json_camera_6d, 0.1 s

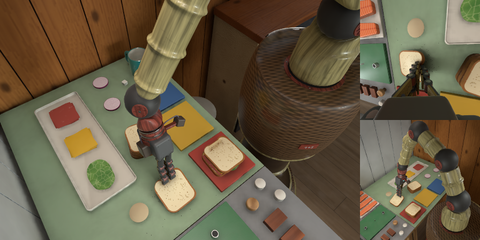R -40 164 754, 16 75 64, -59 -44 67, 1. Base. Camera 759, 0 -59 -80
{"arm": {"position": [-0.040, 0.164, 0.754], "rotation": [-0.788, 0.489, -0.374, -0.594, -0.443, 0.672], "gripper": 0.001}, "base": [0.000, 0.000, 0.000]}

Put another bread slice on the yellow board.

{"arm": {"position": [-0.028, 0.149, 0.712], "rotation": [-0.787, 0.492, -0.372, -0.594, -0.441, 0.673], "gripper": 0.000}, "base": [0.000, 0.000, 0.000]}
